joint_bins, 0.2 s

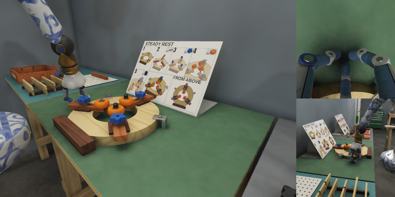R joints -24 23 -12 131 50 19 -21, 438 134 18, 19 22 -96, 97 -22 14, 17, tips 0 -18 146, 13 7 144, -14 8 145. Torso joints 536. Base. Camera 191 -551 279, 65 67 -35, 71 -70 -1

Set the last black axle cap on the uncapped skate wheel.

128 128 128 128 128 128 128 22 128 129 128 127 128 127 128 127 128 128 128 128 128
